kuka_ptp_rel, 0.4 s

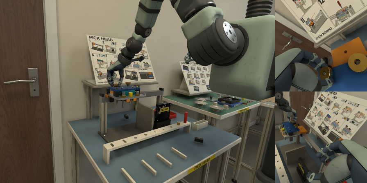R joints 141 73 63 129 45 -28 -31, 378 -148 398, -29 50 -82, 87 50 -1, 35, tips 12 15 104, 20 63 105, 5 64 105, -9 34 55. L joints 152 9 4 126 24 7 20, 479 280 275, -1 -1 -100, -88 -48 2, 20, tips 13 -22 104, 20 -55 105, 5 -54 105, -9 -35 48. Torso joints 781. Base. Camera -170 629 401, 79 -58 -21, -58 -81 5

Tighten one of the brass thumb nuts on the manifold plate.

R: PTP_REL {A1 0.09, A2 -0.06, A3 0.06, A4 -0.11, A5 0.05, A6 -0.14, A7 0.06}
R: GRIP(35.5)
L: PTP_REL {A1 1.77, A2 12.06, A3 -15.12, A4 -5.59, A5 -32.11, A6 -11.49, A7 -57.57}
L: GRIP(4.7)
L: SET_ring({ring_x 0.0, ring_y -0.9, ring_z -0.8})
SET_torso({t1 -1.0})
